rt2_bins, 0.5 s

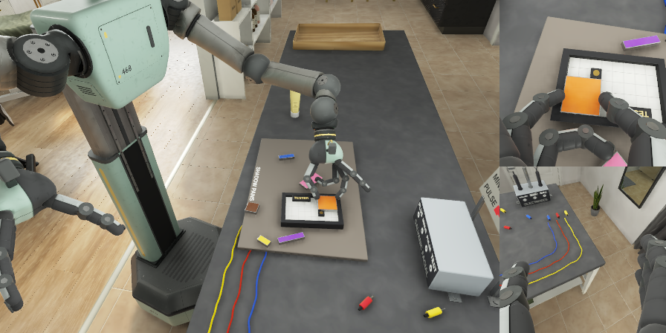R 475 -536 1265, 81 -20 -56, -15 -98 13, 126, tips 0 -75 145, 23 74 147, 0 74 147, -23 74 147. L 707 -6 982, 30 -64 -71, -92 -40 -2, 40, tips 0 28 145, 23 -104 128, 0 -29 147, -23 22 98. Base. Camera 839 -632 1634, -39 65 -66, 89 46 -7

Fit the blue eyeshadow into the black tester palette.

0 128 128 128 128 128 128 0 128 128 128 128 128 128 128 128 128 128 128 128 81 168 134 122 127 140 175 128 128 128 128 128 128 128 128 128 128 128 128 128 128 128
